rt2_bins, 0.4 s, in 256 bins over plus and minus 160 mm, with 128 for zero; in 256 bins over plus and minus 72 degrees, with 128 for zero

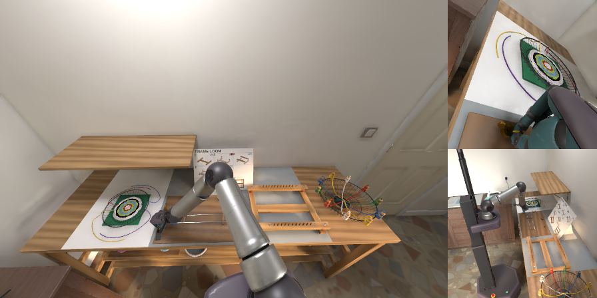R 493 420 24, 5 10 -99, 48 87 12, 0, tips 15 37 125, 17 50 125, 6 44 68, -10 40 60, -21 40 54. Base. Camera 29 139 889, 78 -15 -60, -19 -98 0

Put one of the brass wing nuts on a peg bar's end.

0 133 110 162 128 128 126 255 128 128 128 128 128 128 128 128 126 128 129 127 128 129 126 128 128 128
